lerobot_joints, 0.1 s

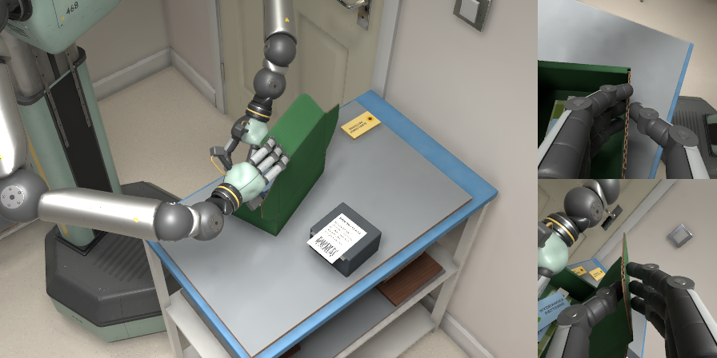R joints 42 33 -50 76 -46 39 72, 588 -2 1040, 6 100 -5, 66 0 75, 0, tips 0 -10 145, 23 7 147, 0 8 147, -23 9 146. L joints 58 42 -91 98 -36 4 136, 471 11 869, 1 -70 -71, -100 -1 0, 1, tips 0 10 145, 23 -3 146, 0 -8 147, -23 -9 146. Torso joints 827. Base. Camera 1091 -815 2137, -33 53 -78, 85 53 0
{"right_j1.pos": 41.6, "right_j2.pos": 33.5, "right_j3.pos": -49.9, "right_j4.pos": 76.5, "right_j5.pos": -45.6, "right_j6.pos": 39.2, "right_j7.pos": 72.3, "right_grip.pos": 0, "right_thumb_x.pos": 0.0, "right_thumb_y.pos": -9.7, "right_thumb_z.pos": 144.9, "right_index_x.pos": 23.0, "right_index_y.pos": 7.2, "right_index_z.pos": 146.9, "right_middle_x.pos": 0.0, "right_middle_y.pos": 8.5, "right_middle_z.pos": 147.0, "right_ring_x.pos": -23.0, "right_ring_y.pos": 9.1, "right_ring_z.pos": 146.3, "left_j1.pos": 58.4, "left_j2.pos": 41.6, "left_j3.pos": -91.1, "left_j4.pos": 98.0, "left_j5.pos": -35.8, "left_j6.pos": 3.7, "left_j7.pos": 135.6, "left_grip.pos": 0, "left_thumb_x.pos": 0.0, "left_thumb_y.pos": 9.8, "left_thumb_z.pos": 144.7, "left_index_x.pos": 23.0, "left_index_y.pos": -3.2, "left_index_z.pos": 146.3, "left_middle_x.pos": 0.0, "left_middle_y.pos": -8.4, "left_middle_z.pos": 147.2, "left_ring_x.pos": -23.0, "left_ring_y.pos": -8.6, "left_ring_z.pos": 146.4, "t1.pos": 826.6, "forward.pos": 0.0, "left.pos": 0.0, "turn_left.pos": 0.0}

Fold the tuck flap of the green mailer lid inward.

{"right_j1.pos": 41.6, "right_j2.pos": 33.4, "right_j3.pos": -49.9, "right_j4.pos": 76.4, "right_j5.pos": -45.7, "right_j6.pos": 39.1, "right_j7.pos": 72.5, "right_grip.pos": 2, "right_thumb_x.pos": 0.0, "right_thumb_y.pos": -11.0, "right_thumb_z.pos": 144.8, "right_index_x.pos": 23.0, "right_index_y.pos": 8.2, "right_index_z.pos": 146.9, "right_middle_x.pos": 0.0, "right_middle_y.pos": 9.7, "right_middle_z.pos": 146.9, "right_ring_x.pos": -23.0, "right_ring_y.pos": 10.5, "right_ring_z.pos": 146.2, "left_j1.pos": 58.4, "left_j2.pos": 41.5, "left_j3.pos": -91.1, "left_j4.pos": 97.9, "left_j5.pos": -35.8, "left_j6.pos": 3.8, "left_j7.pos": 135.6, "left_grip.pos": 2, "left_thumb_x.pos": 0.0, "left_thumb_y.pos": 10.5, "left_thumb_z.pos": 144.6, "left_index_x.pos": 23.0, "left_index_y.pos": -5.0, "left_index_z.pos": 146.4, "left_middle_x.pos": 0.0, "left_middle_y.pos": -9.7, "left_middle_z.pos": 147.3, "left_ring_x.pos": -23.0, "left_ring_y.pos": -9.9, "left_ring_z.pos": 146.4, "t1.pos": 826.5, "forward.pos": 0.1, "left.pos": 0.0, "turn_left.pos": 0.0}
